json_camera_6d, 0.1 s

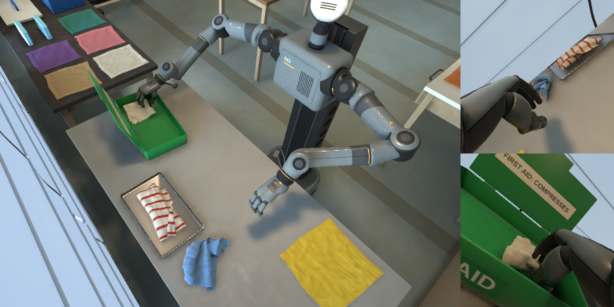R -440 -259 1523, -31 71 63, -78 19 -60, 22, tips 17 27 124, 25 66 124, 6 66 124, -14 67 121. L 109 186 1071, -17 68 72, 77 -36 52, 26, tips 17 -26 124, 25 -69 124, 6 -68 124, -14 -68 121. Base. Camera 1106, 3 -60 -80
{"right": {"position": [-0.440, -0.259, 1.523], "rotation": [0.542, 0.679, -0.496, -0.780, 0.187, -0.597], "gripper": 0.022, "thumb": [0.017, 0.027, 0.124], "index": [0.025, 0.066, 0.124], "middle": [0.006, 0.066, 0.124], "ring": [-0.014, 0.067, 0.121]}, "left": {"position": [0.109, 0.186, 1.071], "rotation": [-0.612, -0.640, 0.464, 0.773, -0.360, 0.523], "gripper": 0.026, "thumb": [0.017, -0.026, 0.124], "index": [0.025, -0.069, 0.124], "middle": [0.006, -0.068, 0.124], "ring": [-0.014, -0.068, 0.121]}, "base": [0.000, 0.000, 0.000]}

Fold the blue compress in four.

{"right": {"position": [-0.436, -0.268, 1.514], "rotation": [0.538, 0.680, -0.498, -0.787, 0.194, -0.586], "gripper": 0.022, "thumb": [0.017, 0.027, 0.124], "index": [0.026, 0.067, 0.124], "middle": [0.006, 0.067, 0.124], "ring": [-0.015, 0.067, 0.121]}, "left": {"position": [0.109, 0.186, 1.071], "rotation": [-0.612, -0.640, 0.464, 0.773, -0.360, 0.523], "gripper": 0.027, "thumb": [0.017, -0.025, 0.124], "index": [0.025, -0.069, 0.124], "middle": [0.006, -0.068, 0.124], "ring": [-0.015, -0.069, 0.121]}, "base": [0.000, 0.000, 0.000]}
